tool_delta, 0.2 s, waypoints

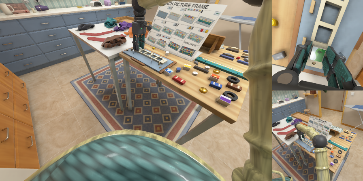R 20 273 670, 0 100 0, -73 0 -68, 39. Base. Camera 1135, 0 74 67, 100 0 0

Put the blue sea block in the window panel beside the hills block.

R500500489500500500499
